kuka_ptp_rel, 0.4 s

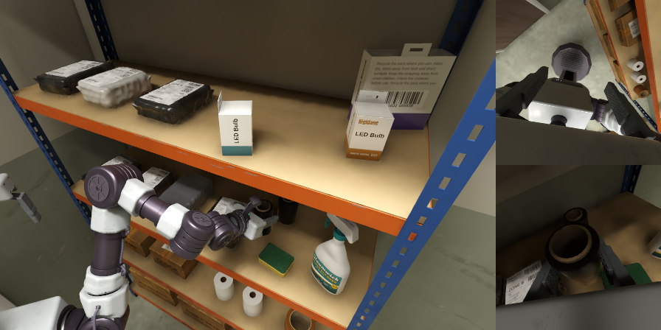R joints 150 13 58 120 72 -10 -10, 205 -694 1076, 44 -77 -47, -87 -50 0, 57. L joints 162 4 -125 75 66 108 -62, 309 -19 1168, 0 0 -100, 0 -100 0, 104. Torso joints 481. Camera -292 -492 1686, 76 -22 -62, -29 -96 -2

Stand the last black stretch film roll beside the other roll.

R: PTP_REL {A1 -2.17, A2 7.16, A3 7.30, A4 -2.19, A5 -0.63, A6 -7.56, A7 -2.69}
R: GRIP(47.4)
L: PTP_REL {A1 0.09, A2 0.13, A3 -0.09, A4 0.16, A5 0.17, A6 -0.05, A7 0.08}
